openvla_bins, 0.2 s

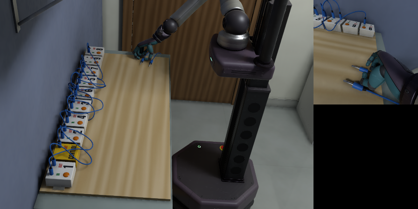R -80 -233 2081, -18 96 21, -96 -22 16, 11, tips 17 29 106, 17 66 108, 6 43 74, -10 40 66, -22 39 59. Base. Camera 1111, 7 -79 -61

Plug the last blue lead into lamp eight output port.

128 128 128 128 128 128 29 128 128 128 128 128 128 128 128 128 128 128 128 128 128 128 128 128 128
